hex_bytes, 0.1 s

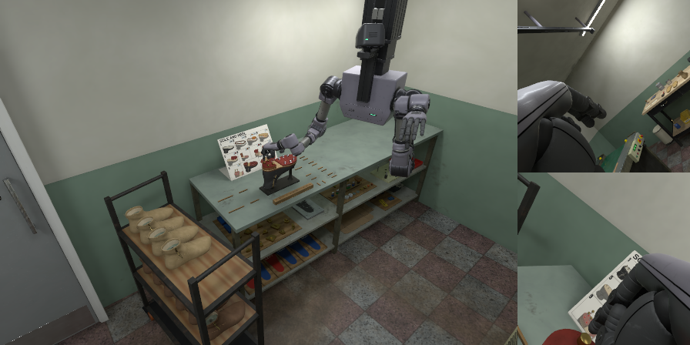R 4 997 1721, -33 94 9, -84 -34 42, 0, tips 21 44 80, 20 47 125, 5 44 74, -11 40 66, -27 38 60. L 536 559 1061, -23 75 -62, 47 64 60, 96, tips 15 12 123, 26 -105 124, 5 -106 125, -16 -106 122, -40 -102 103. Base. Camera 1232, -2 54 84, 100 3 0

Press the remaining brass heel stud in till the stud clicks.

800800800800800800FFF800800800800800800800800800800800800800800800800800800800800800000800800800800800800800800800800800800800800800800800800
